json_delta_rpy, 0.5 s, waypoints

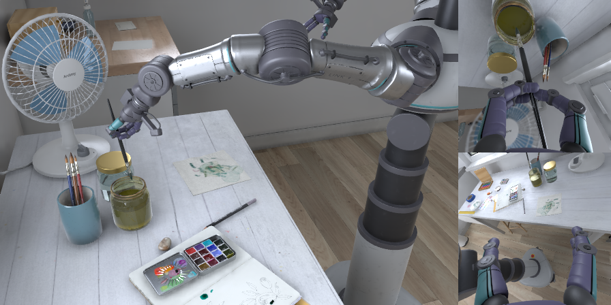R 303 -100 302, 17 79 -59, 87 -40 -28, 83, tips 0 -50 96, 8 49 97, -8 49 97. L 492 447 221, 57 18 -80, 7 96 27, 0, tips 0 5 83, 8 -1 84, -8 -9 85. Camera -75 982 651, 42 -73 -53, -87 -50 -1

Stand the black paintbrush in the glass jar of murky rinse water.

{"right": {"position": {"x": -0.4, "y": -0.1, "z": 0.1}}, "left": {"position": {"x": 3.0, "y": -2.9, "z": -48.0}, "rotation": {"roll": 0.1, "pitch": 0.0, "yaw": -0.1}, "thumb": {"thumb_x": 0.0, "thumb_y": -1.3, "thumb_z": -0.8}, "index": {"index_x": 0.0, "index_y": 1.8, "index_z": -1.4}, "middle": {"middle_x": 0.0, "middle_y": 1.4, "middle_z": -1.3}}}
